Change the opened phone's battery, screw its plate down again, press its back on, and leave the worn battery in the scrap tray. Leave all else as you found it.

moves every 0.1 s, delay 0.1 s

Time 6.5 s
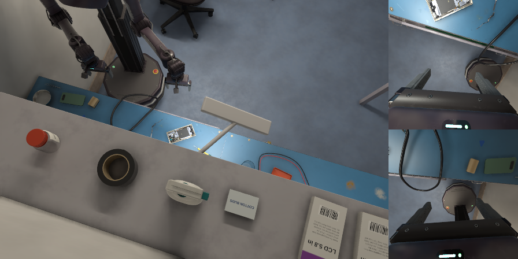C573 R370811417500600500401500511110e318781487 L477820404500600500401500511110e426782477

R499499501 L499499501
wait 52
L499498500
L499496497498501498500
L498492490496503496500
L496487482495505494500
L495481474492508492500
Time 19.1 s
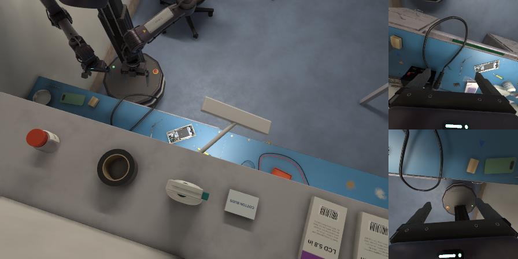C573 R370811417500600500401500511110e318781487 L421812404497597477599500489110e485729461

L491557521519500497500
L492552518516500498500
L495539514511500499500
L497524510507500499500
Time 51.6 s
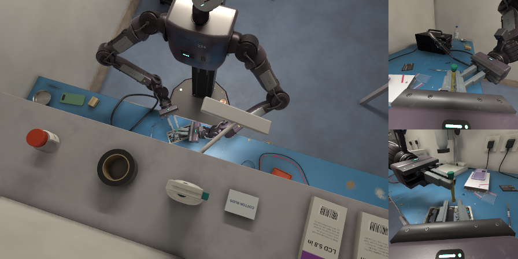C573 R472843351538532413409500460020e387779432 L474833345403523511511500599007e602786375

hold
R502499496
R503500491
R505500487
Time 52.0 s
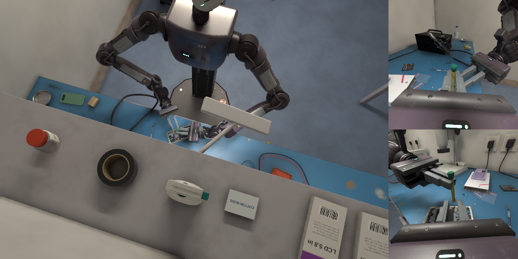C573 R473843349538532413409499460020e387780430 L474833345403523511511500599007e602786375

R506500486
R506499487
R504499489500501500500
R504499492
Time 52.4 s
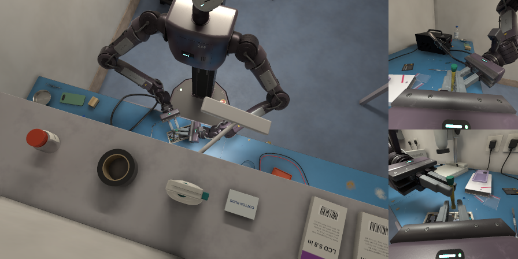C573 R475843343538532413408500460020e390781427 L474833345403523511511500599007e602786375

R503499495
R502499497
hold
hold
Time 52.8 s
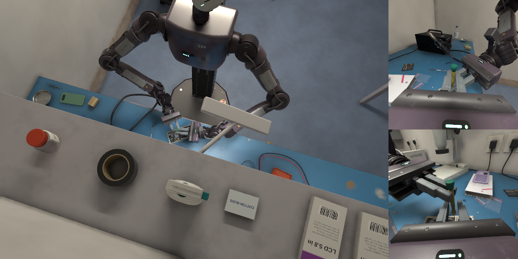C573 R476843341537532413408500460020e390782425 L474833345403523511511500599007e602786375

hold
hold
R500499501500500500496
hold
R500499501500500500496
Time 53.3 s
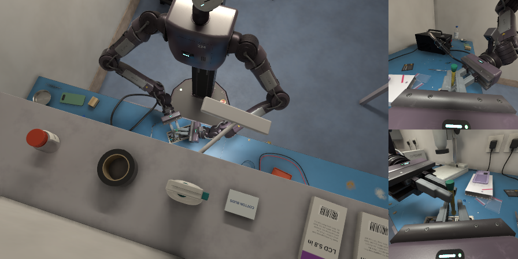C573 R476843341537532413408500460020e390781426 L474833345403523511511500599007e602786375

hold
hold
R500500501500500500496
hold
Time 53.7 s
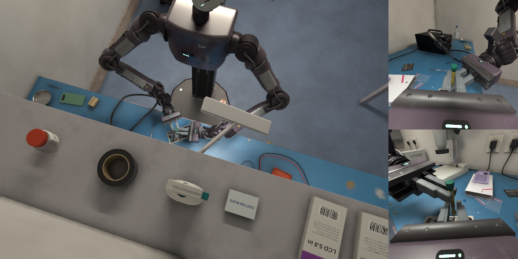C573 R476843341537532413408500460016e390781426 L474833345403523511511500599007e602786375

R500499501500500500496
R500499501
R500499501500500500497
hold
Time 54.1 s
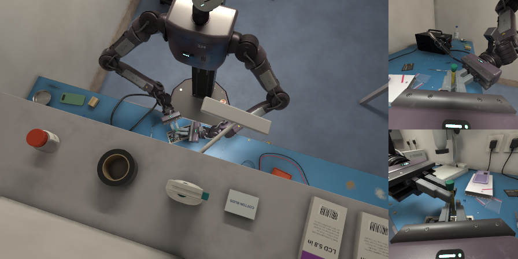C573 R476843342538533413408500460012e390781426 L474833345403523511511500599007e602786375

hold
hold
hold
R500500501500500500497
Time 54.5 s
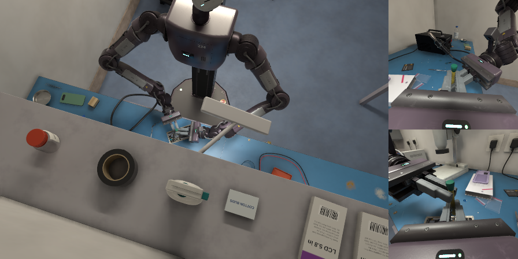C573 R476843342538533413408500460009e390781426 L474833345403523511511500599007e602786375

hold
hold
hold
L500499501500500500516
hold
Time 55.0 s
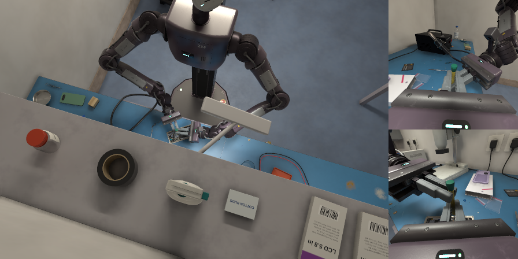C573 R476843342538533413408500460008e390781426 L474833345403523511511500599007e602786375

hold
hold
hold
R500499501
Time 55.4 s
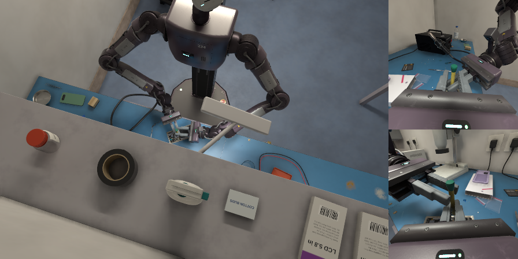C573 R476843342538533413408500460008e390781426 L474833345403523511511500599023e602786375

hold
L500497501
L500493501
L499489501e502495496
L499487502
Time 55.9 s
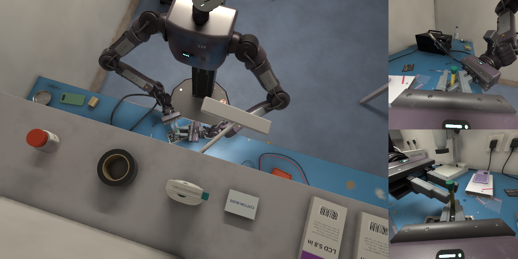C573 R476843342538533413408500460008e390781426 L474830346403523511511500599023e602784375

L499487502
L499488501
L499492501
L500497501499500501500
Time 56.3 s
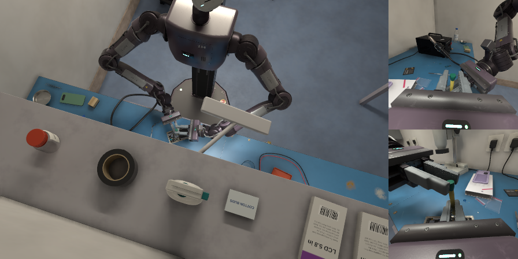C573 R476843342538533413408500460008e390781426 L473826346403523511511500599023e603783374

L500499501
L500499501500500500500
hold
hold
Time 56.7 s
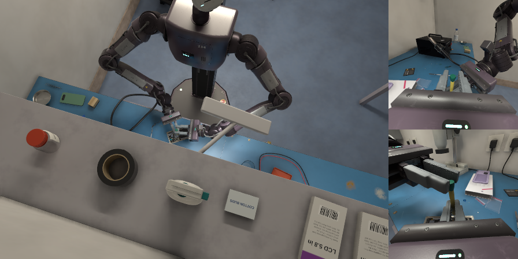C573 R476843342538533413408500460008e390781426 L473826346403523511511500599023e604783375

L500500501500500500476
hold
hold
hold
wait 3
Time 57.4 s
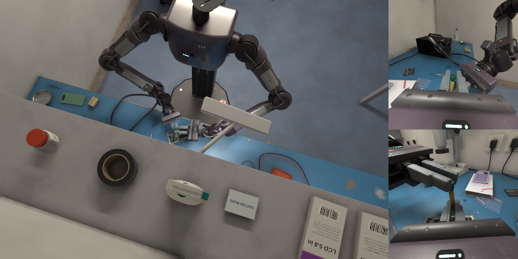C573 R476843342538533413408500460008e390781426 L473826346403523511511500599013e603783375

hold
hold
hold
R500499501500500500512
hold
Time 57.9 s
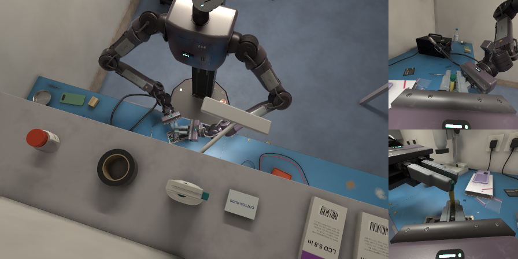C573 R476843342538533413408500460008e390781426 L473826346403523511511500599013e603783375

hold
hold
hold
hold
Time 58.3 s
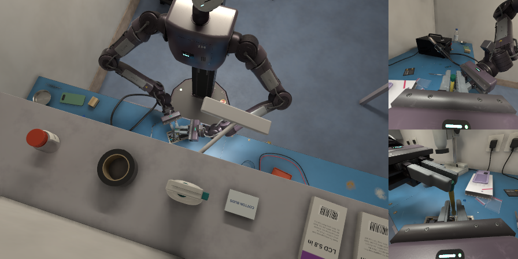C573 R476843342538533413408500460020e390781426 L473826346403523511511500599013e603783375

L500499501
R499500503
R498500505
R497499509
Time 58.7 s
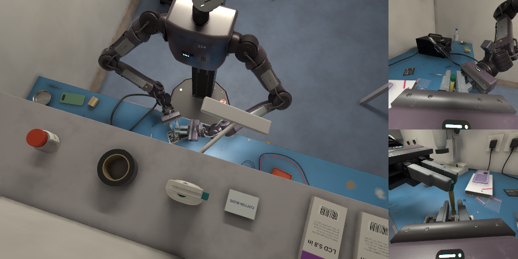C573 R476843343538533413408500460020e390781426 L473826346403523511511500599013e603783375

R495498513e496496505
R495497515e495495506
R496496513e495495506
R497495510 L500501501
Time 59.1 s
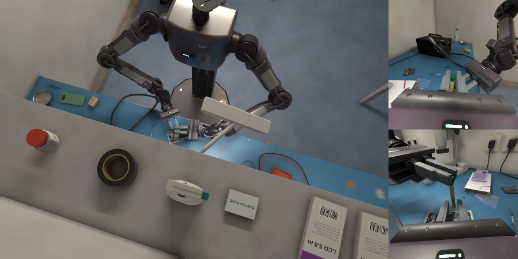C573 R474842348538533413408500460020e388779429 L473826346403523511511500599013e603783375

R498495506 L501504501
R500497503 L501507502
L501508502500500501500
L501507501
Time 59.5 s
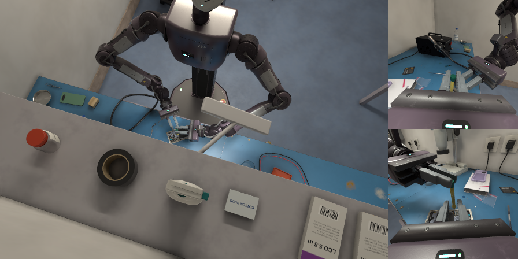C573 R473841349538533413408500460020e387779430 L473829346403522511511500599013e603784375

L501505501
R500499501
hold
hold
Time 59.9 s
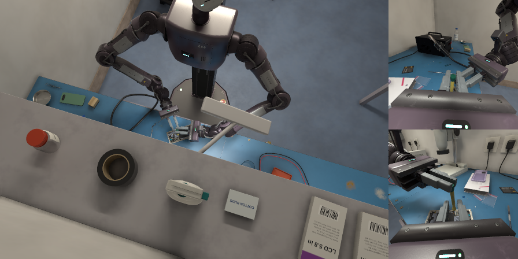C573 R473841349538533413408500460020e387779430 L474830346403522511511500599013e603785375

hold
L500500501
hold
hold
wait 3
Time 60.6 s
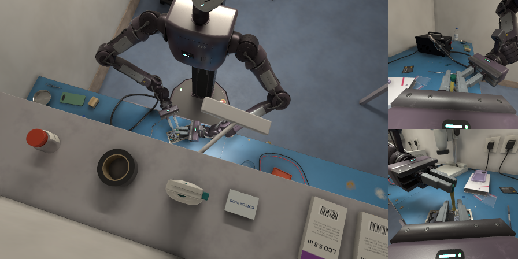C573 R473841349538533413408500460020e387779430 L473830346403522511511500599013e602785375

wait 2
L500500501
L500501501500500499500
L500502501
L500501501
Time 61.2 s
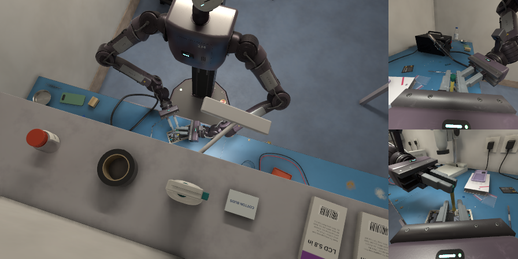C573 R473841349538533413408500460020e387779430 L473831346403523511511500599013e602785375

hold
hold
hold
L501500501
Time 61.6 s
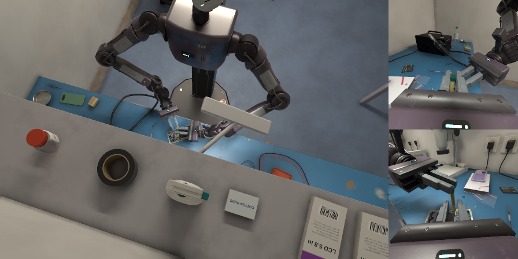C573 R473841349538533413408500460020e387779430 L473831346403523511511500599013e602785375

hold
hold
L500500501
hold
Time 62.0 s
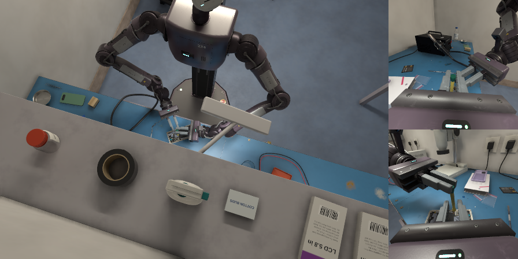C573 R473841349538533413408500460020e387779430 L474831346403523511511500599013e602785375

hold
hold
R501500500
R502500497 L501503501
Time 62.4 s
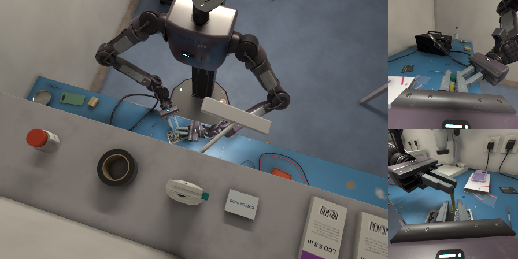C573 R474841349538533413408500460020e387779430 L473831346403523511511500599013e602785375

R504500493499500500500 L501506501
R508500492498499502500 L501507501
R511501492498499504500
R514502486499500503500 L501508501
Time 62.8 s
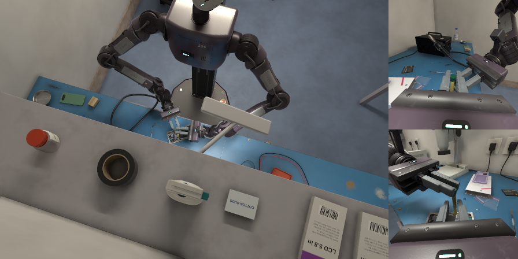C573 R477841346537532413409496460021e389781427 L474831346403521511511501599013e602785375

R517503480 L501508501
R520504476
R517504477e514506480
R504504484503499495500e504498489 L499507501
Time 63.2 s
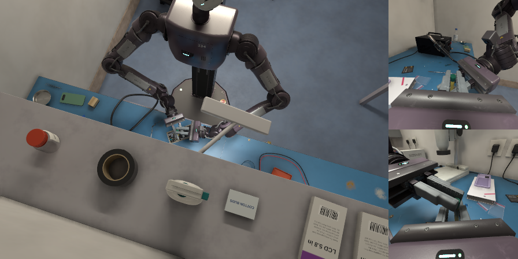C573 R482842334537532413408496460021e395784420 L474831346403521511511501599013e602785375

R490503493504499491500 L498506502
R483498506503500494500 L498506502
R485496521501500498500
R486494527
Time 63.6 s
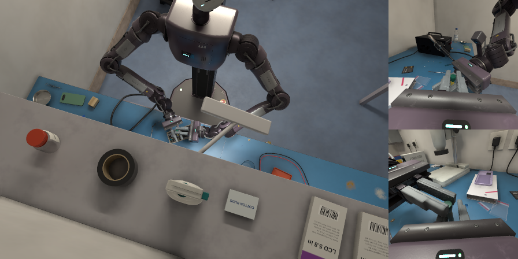C573 R477842339540532414409505460021e391781424 L473831346403521511511501599013e602785375

R489495527
R498497519498500505500 L503506501
R509499509496500509500
R514501493497500506500e511509486
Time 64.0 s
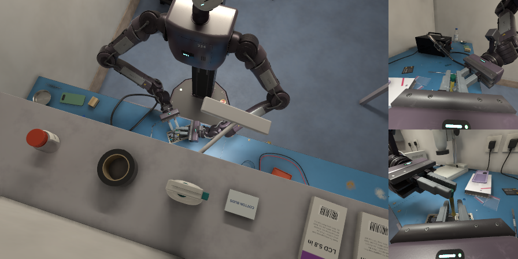C573 R476841345537532413408497460020e389781428 L473831346403521511511501599013e602785375

R513503480499500502500e512506481
R514504474e513506480
R512504474e512505482
R503502483502499495500 L500506502
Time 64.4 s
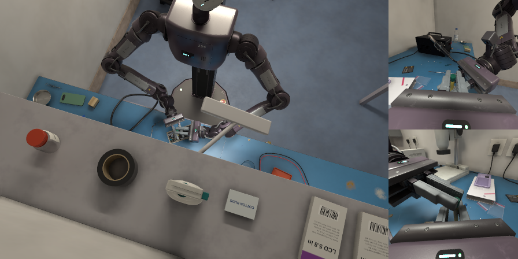C573 R482843334537532413409496460020e394784420 L474831346403521511511500599013e602785375

R492500492504500491500
R487499504503500493500
R490497514
R491497515
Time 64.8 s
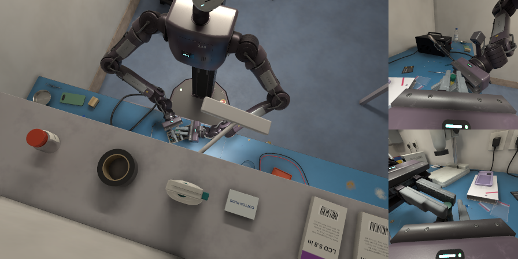C573 R478843336540532414409505459020e392782423 L473831346403521511511501599013e602785375

R492497514
R493497513
R493497513 L503506502
R493497513
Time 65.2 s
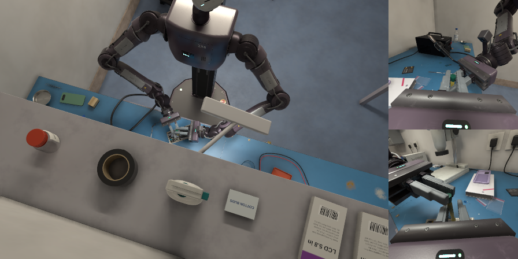C573 R476842341540532414409505459021e389780427 L473831346403521511511501599013e602785375

R494498512499501501500
R501498510498501505500 L502505501
R509499506496500509500e506506493
R512501499497500507500
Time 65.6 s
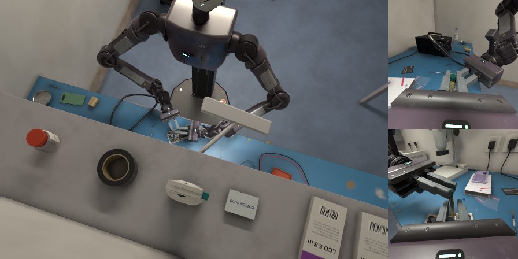C573 R477842345537532413409496460021e389781428 L473831346403521511511501599013e602785375

R509501491
R508501488
R506502487500499499500
R499502491502499494500 L500504502
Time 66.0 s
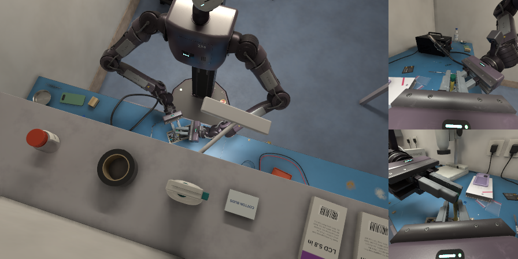C573 R479842340537532413409496460020e392783424 L474831346403521511511501599013e602785375

R491500495504500491500
R489498502503500493500
R492498511 L500503502
R492497514
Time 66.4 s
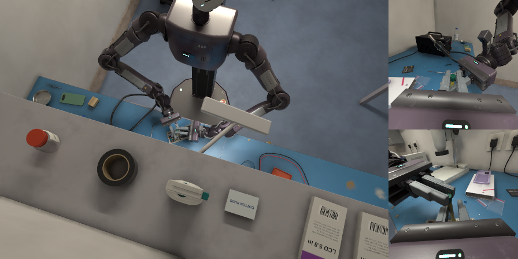C573 R475842342540532414409505459021e389781427 L473831346403522511511500599013e602785375

R493497515
R495496517499500503500e496496507 L502502501
R497497520498500505500e497497506
R499498514
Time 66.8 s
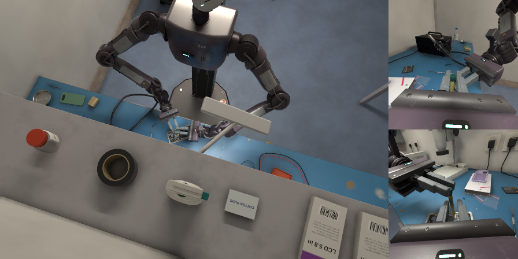C573 R473841349538532414409501460020e387779431 L473831346403522511511500599013e602785375

R500499506499500501500
R501500501
hold
hold
